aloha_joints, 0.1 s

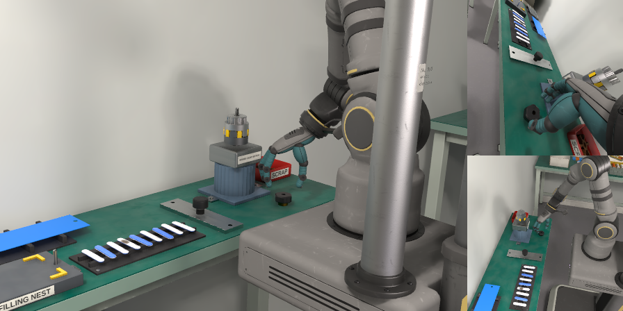R joints 8 20 -35 131 67 54 -138, 356 -113 850, 0 0 -100, 71 71 0, 47, tips 13 10 105, 20 70 105, 5 70 105. Torso joints 520. Base. Camera -483 821 1264, 70 -66 -28, -68 -73 3
[0.132, 0.351, -0.603, 2.285, 1.174, 0.942, -2.402, 0.59, 0.013, 0.010, 0.105, 0.020, 0.070, 0.105, 0.005, 0.070, 0.105, 0.520, 0.000, 0.000, 0.000]

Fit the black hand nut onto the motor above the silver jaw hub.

[0.166, 0.435, -0.571, 2.273, 1.238, 0.949, -2.483, 0.51, 0.013, 0.016, 0.105, 0.020, 0.067, 0.105, 0.005, 0.066, 0.105, 0.520, 0.000, 0.000, 0.000]
